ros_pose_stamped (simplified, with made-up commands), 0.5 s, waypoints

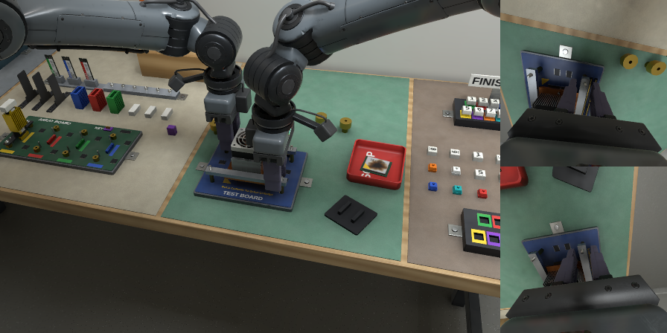R 232 -56 47, 0 0 -100, -100 -1 0, 28. L 320 58 48, 0 0 -100, 100 1 0, 28. Base. Camera -335 -205 608, 70 24 -67, 28 -96 -6
right_pose: {position: {x: 0.2323, y: -0.0562, z: 0.0470}, orientation: {x: 0.710, y: -0.704, z: 0.000, w: 0.001}}
right_gripper: {position: 0.0278}
left_pose: {position: {x: 0.3200, y: 0.0582, z: 0.0476}, orientation: {x: 0.705, y: 0.709, z: 0.000, w: 0.001}}
left_gripper: {position: 0.0278}
base: {forward: 0.0000, left: 0.0000, turn_left: 0.000}

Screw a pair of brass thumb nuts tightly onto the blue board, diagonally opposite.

right_pose: {position: {x: 0.2456, y: -0.0616, z: 0.0714}, orientation: {x: 0.740, y: -0.673, z: -0.001, w: 0.000}}
right_gripper: {position: 0.0378}
left_pose: {position: {x: 0.3262, y: 0.0608, z: 0.0723}, orientation: {x: 0.654, y: 0.757, z: 0.000, w: 0.002}}
left_gripper: {position: 0.0378}
